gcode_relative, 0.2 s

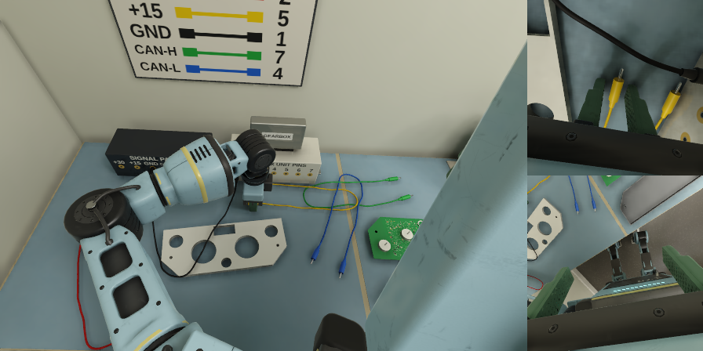R 364 28 438, 0 0 -100, 0 -100 0, 110. L 501 368 12, 1 -1 -100, 94 33 1, 26. Base. Camera 118 225 662, 58 18 -79, 36 -93 5

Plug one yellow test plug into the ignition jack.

T2 G91 G1 X0.6 Y0.4 Z-0.1 A0.0 B0.2 C0.1 S0.0
M100 (base) -0.3 -0.1 0.0
